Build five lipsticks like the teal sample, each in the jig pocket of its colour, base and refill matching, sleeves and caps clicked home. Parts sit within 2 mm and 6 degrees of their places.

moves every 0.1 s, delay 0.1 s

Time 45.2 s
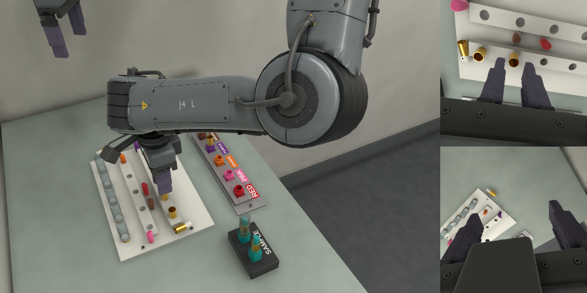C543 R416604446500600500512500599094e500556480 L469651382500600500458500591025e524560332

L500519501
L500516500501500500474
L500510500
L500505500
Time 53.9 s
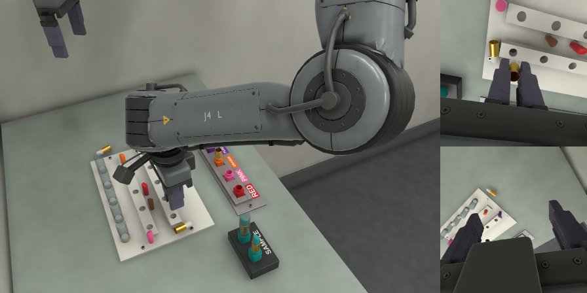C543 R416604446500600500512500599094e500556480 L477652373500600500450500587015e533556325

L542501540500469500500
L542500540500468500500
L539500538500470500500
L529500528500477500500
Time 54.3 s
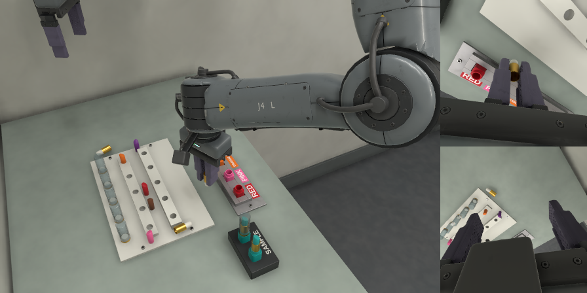C543 R416604446500600500512500599094e500556480 L495652390500600500417500556015e548559333

L518500517500486500500
L507500508500494500500
L502500503500498500500
L500500500
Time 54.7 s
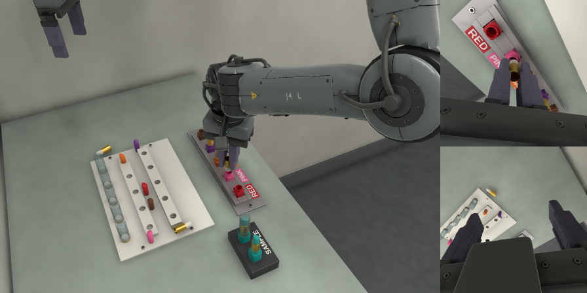C543 R416604446500600500512500599094e500556480 L504652398500600500406500534015e553559334

hold
hold
hold
L500502500
L501504499
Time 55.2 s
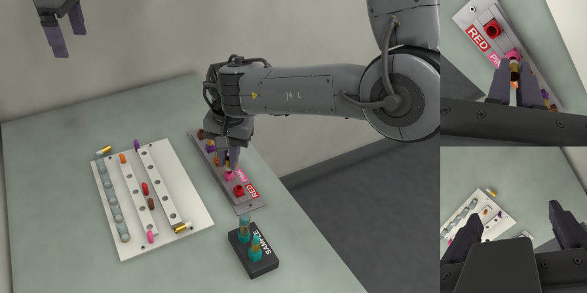C543 R416604446500600500512500599094e500556480 L504652398500600500406500534015e553559334

L500507499
L500509499
L500510500
L500510500
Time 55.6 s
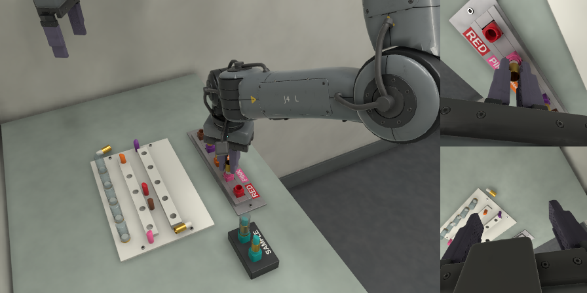C543 R416604446500600500512500599094e500556480 L504656398500600500406500534015e551559334

L500511500
L500511500
hold
hold
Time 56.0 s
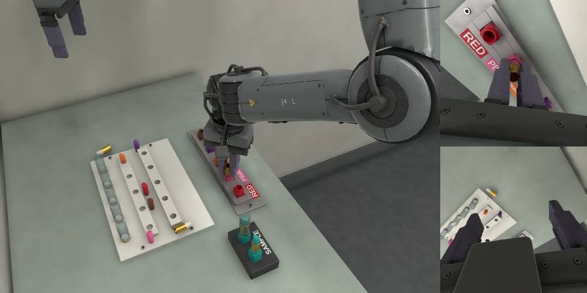C543 R416604446500600500512500599094e500556480 L504658398500600500406500534015e550559335

hold
L501505500500500500510
L501501500500500500508
hold
L500500500
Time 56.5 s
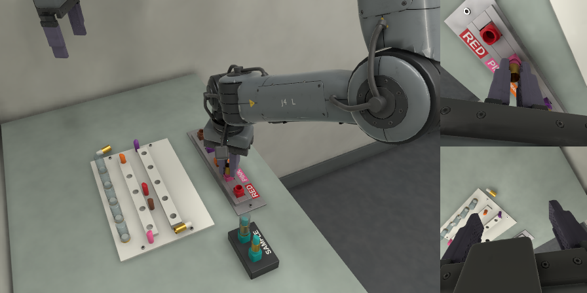C543 R416604446500600500512500599094e500556480 L504658398500600500406500534015e550560334

L499499500
hold
hold
hold
hold
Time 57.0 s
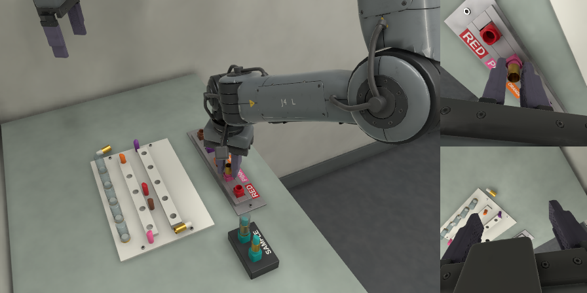C543 R416604446500600500512500599094e500556480 L504658398500600500406500534023e550560334

L500487500
L500475500
L498477500
L494484502499501501500
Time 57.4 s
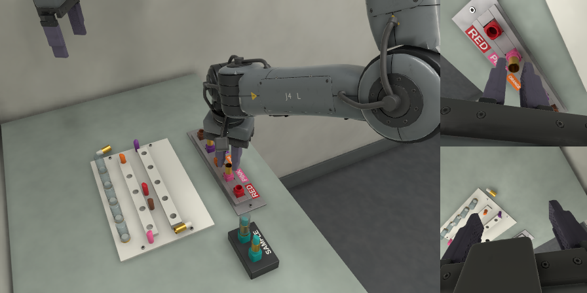C543 R416604446500600500512500599094e500556480 L504651398500600500406500534023e552558334

L480491507497504504500
L465497510494508507500
L451500514492511509500
L444500517491512510500
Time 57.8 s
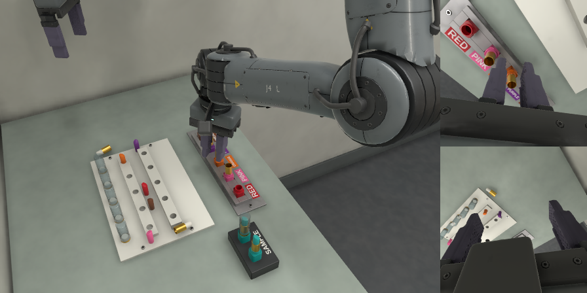C543 R416604446500600500512500599094e500556480 L493648402492600494410495542023e545560334

L442500519490512510500
L442500519489513510500
L441500518489513509500
L440499518488512509500
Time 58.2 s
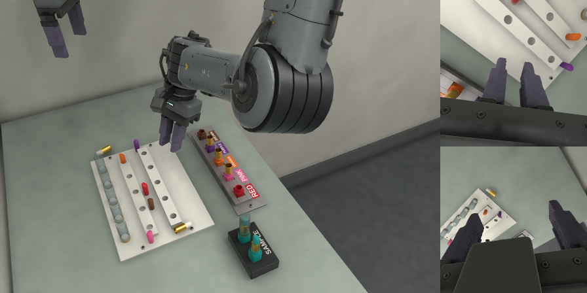C543 R416604446500600500512500599094e500556480 L467648410475595482421490560023e517563341

L441501519488512509500
L442504519488512508500
L444510518487511507500
L449515517488510507500
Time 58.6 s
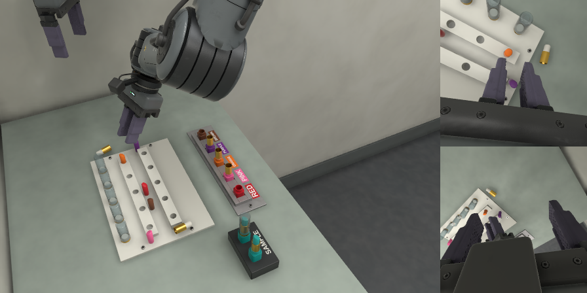C543 R416604446500600500512500599094e500556480 L441650418458586471434494575023e494561357

L461514513491507505500
L476511507494504503500
L490506502497502501500
L498502500
